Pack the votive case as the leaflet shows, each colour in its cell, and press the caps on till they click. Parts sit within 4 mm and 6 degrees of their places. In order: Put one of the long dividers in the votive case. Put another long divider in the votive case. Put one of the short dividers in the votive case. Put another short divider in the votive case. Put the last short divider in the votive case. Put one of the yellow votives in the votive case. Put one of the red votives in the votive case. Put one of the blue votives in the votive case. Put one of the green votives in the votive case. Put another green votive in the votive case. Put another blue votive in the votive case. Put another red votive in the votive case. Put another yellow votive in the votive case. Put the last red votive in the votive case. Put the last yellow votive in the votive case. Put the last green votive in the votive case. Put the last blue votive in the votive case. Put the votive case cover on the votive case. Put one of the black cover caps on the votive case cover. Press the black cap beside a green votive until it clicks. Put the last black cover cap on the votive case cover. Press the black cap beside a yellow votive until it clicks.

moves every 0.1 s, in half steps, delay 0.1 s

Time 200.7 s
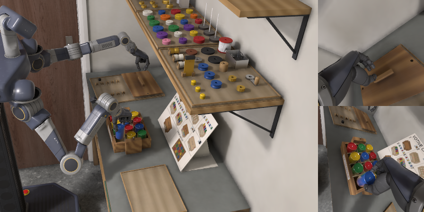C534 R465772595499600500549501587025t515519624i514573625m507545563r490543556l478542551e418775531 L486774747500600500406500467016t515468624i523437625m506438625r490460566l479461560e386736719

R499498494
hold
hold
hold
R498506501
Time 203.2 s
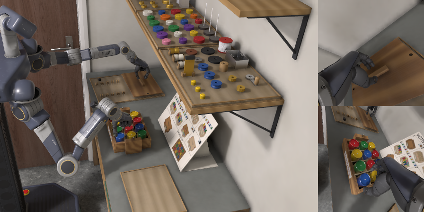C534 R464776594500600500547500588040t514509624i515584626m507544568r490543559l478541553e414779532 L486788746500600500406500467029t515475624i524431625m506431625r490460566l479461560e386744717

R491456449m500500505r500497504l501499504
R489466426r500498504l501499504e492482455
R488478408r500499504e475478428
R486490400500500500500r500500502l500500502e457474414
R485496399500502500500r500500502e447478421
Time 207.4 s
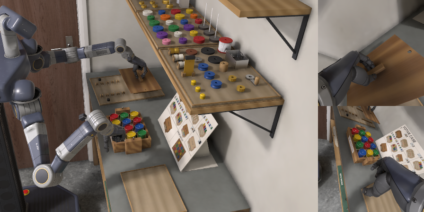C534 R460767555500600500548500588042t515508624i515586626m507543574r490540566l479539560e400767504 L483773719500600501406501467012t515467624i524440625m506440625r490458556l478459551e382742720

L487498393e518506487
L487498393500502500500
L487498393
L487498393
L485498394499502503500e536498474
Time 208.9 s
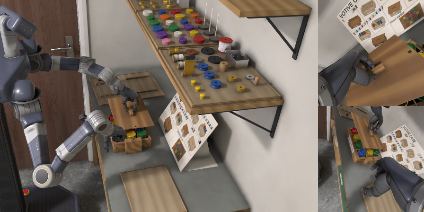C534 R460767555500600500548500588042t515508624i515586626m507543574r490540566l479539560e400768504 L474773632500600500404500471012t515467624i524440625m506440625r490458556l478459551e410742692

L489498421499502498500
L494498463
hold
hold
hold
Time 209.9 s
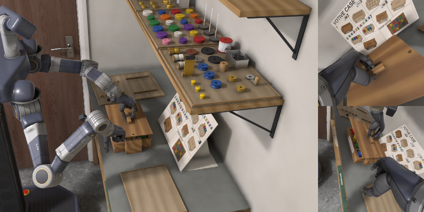C534 R460767554500600500548500588042t515508624i515586626m507543574r490540566l479539560e400767504 L473774618500600500404500472012t515467624i524440625m506440625r490458556l478459551e415741680

Lt505472489m499512495r500499500
hold
hold
L498500496502500499500
L497506493504498498500
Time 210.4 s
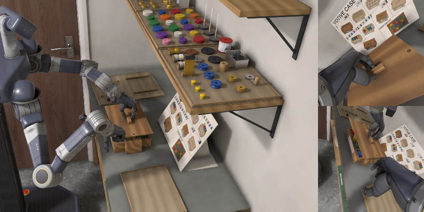C534 R460767555500600500548500588042t515508624i515586626m507543574r490540566l479539560e400768504 L473774618500600500404500472012t516467624i524440626m506440625r490457556l478459551e415742681

L497508495
L497508499
L499508503
L497508504
L497516504
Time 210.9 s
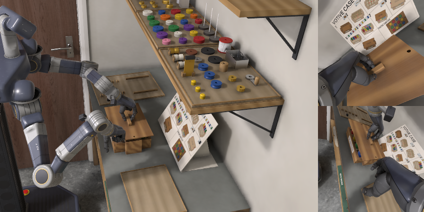C534 R460767555500600500548500588042t515508624i515586626m507543574r490540566l479539560e400767504 L473776617501600501404501471012t516467624i524440626m506440625r490457556l478459551e415742679

L497522504
L497522504
hold
hold
hold
L496508502501502502500
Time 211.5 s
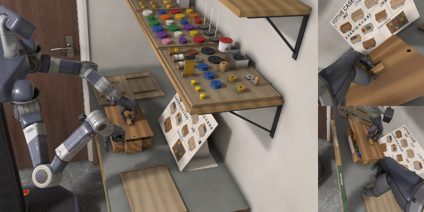C534 R460767555500600500548500588042t515508624i515586626m507543574r490540566l479539560e400768504 L473777617502600501404502471012t516467624i524440625m506440625r490457556l478459551e415743679

L497498504500504500500
L495490504
L495484504497502499500t502472488e500490509
L496484502
hold
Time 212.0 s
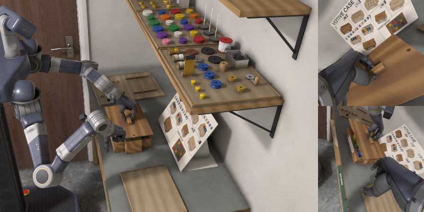C534 R460767555500600500548500588042t515508624i515586626m507543574r490540566l479539560e400767504 L473775618502600500404502473012t516467624i524440625m506440625r490457556l478459551e415742681

hold
hold
hold
hold
L496502500504500498500
L497506499505498497500
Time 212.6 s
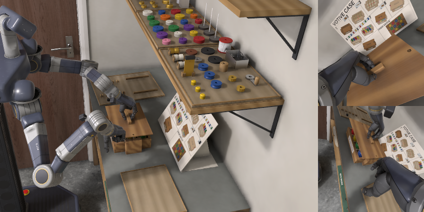C534 R460767555500600500548500588042t515508624i515586626m507543574r490540566l479539560e400767504 L473775618502600500404502473012t516467624i524440625m506440625r490457556l478459551e415742681

L497508499
L498506501
L496506502
L496508502
L498512501
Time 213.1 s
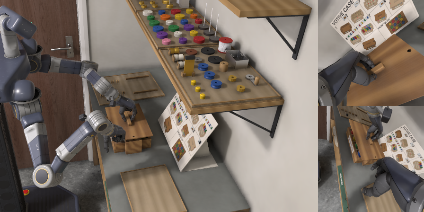C534 R460767555500600500548500588042t515508624i515586626m507543574r490540566l479539560e400767504 L473778617503600503404503473012t516467624i524440625m506440625r490457556l478459551e414743680

L498514501
L496510502
hold
hold
hold
hold
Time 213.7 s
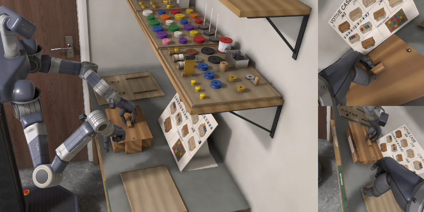C534 R460767555500600500548500588042t515508624i515586626m507543574r490540566l479539560e400767504 L473780617503600503404503473012t516467624i524440625m506440625r490457556l478459551e414744680

Lt501479492i498511496m500509496
Lt500493498i499504499m500503499
Lt500501500i500499500m500499500
Lt500502500i500498500m500498500
Lt500503500i500497500m500497500
Lt500503500i500496500m500496500
Lt500505500i500494500m500494500r500502503l500500503
Lr500503504l500501503
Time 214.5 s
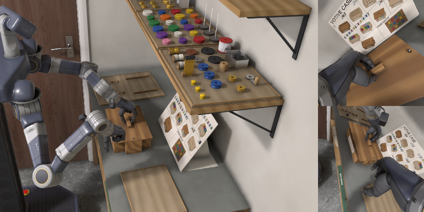C534 R460767555500600500548500588042t515508624i515586626m507543574r490540566l479539560e400767504 L473780617503600503404503473020t516471625i524437626m506436625r490457556l478459551e414744680

Lr500502507l501502506
Ll500501504
L498496501t499500500r500501503l500500503
L498480501r500500502l500500502
L496466502r500500502
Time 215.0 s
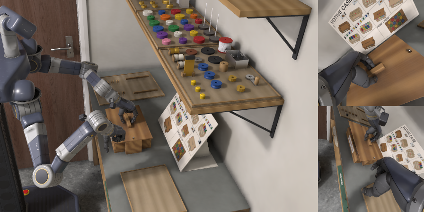C534 R460767555500600500548500588042t515508624i515586626m507543574r490540566l479539560e400767504 L473779617503600503404503473028t515475625i524432626m506432625r490460563l478460557e414743680

L496474502
L498488501r500500502l500500501
hold
hold
Ll501501501
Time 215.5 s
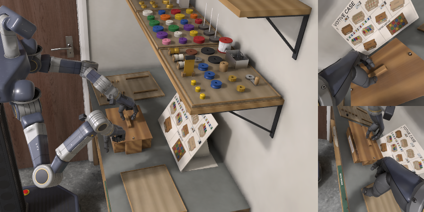C534 R460767555500600500548500588042t515508624i515586626m507543574r490540566l479539560e400767504 L473775617503600503404503473028t515475625i524432626m506432625r490460566l478460559e415742679

hold
L497500504
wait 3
Lt500501500i500498500m500501500
Lt500508501i499489502m499507496
Lt500522502i497476502m499521477
Lt500531500i495469499m499523461
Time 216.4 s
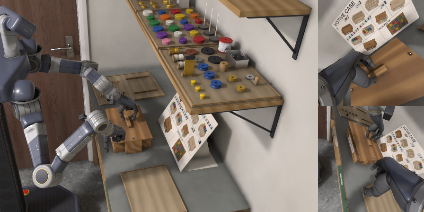C534 R460767555500600500548500588042t515508624i515586626m507543574r490540566l479539560e400767504 L473775618503600503404503473030t515477625i524429626m506434624r490460566l479461560e415742679

Lt501529497i495474496m502513460
Li494486496m501504473
Lt500508498
Lm500501495
hold
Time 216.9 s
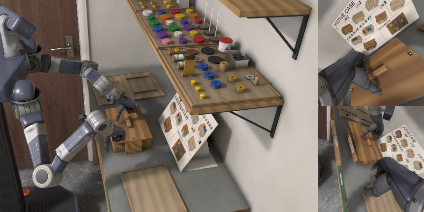C534 R460767555500600500548500588042t515508624i515586626m507543574r490540566l479539560e400767504 L473775618503600503404503473071t515511623i516395624m506456577r490460566l479461560e415742679

hold
L483490539501498502500t500492501i500513501m500500499e490498531
L470484576t500489501i500516501e475500565
L460488597500496500500t500487501i500515501e461506585
L456496603500496500500t500488500i500513500e450514586
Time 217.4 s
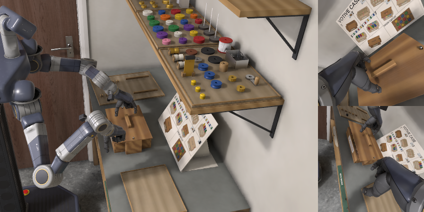C534 R460767554500600500548500588042t515508624i515586626m507543574r490540566l479539560e400767504 L469773628502600503404503471056t515503624i515409625m506456574r490460566l479461560e412742686

L457498605498496501500t500488500i500513500e440518584
L457500605498496501500t500487500i500512500e431520579
L457500605501496502500t500488500i500512500e427516575
L457500605501496502500t500489500i500505500e420514569
L457498605501496502500t500491500i500505500e416514560
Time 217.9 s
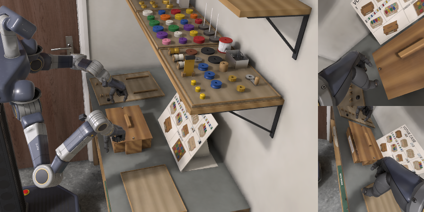C534 R460767555500600500548500588042t515508624i515586626m507543574r490540566l479539560e400768504 L457773656502600502405503468028t515485624i515427625m506456574r490460566l479461560e395747709

L457498605499496503500t500501500e409514555
L459500604498496501500t500497499i500509499m500500498r500500498l500499498e403512548
L459498606500494500500t500499500i499500500m500500501r499500500l500499500e402510540
L457498605t500494499i500503499m500501500r500500499e403510528
L457498605501496502500t500498500i500497500m500500501r500500501l500500501e404510521
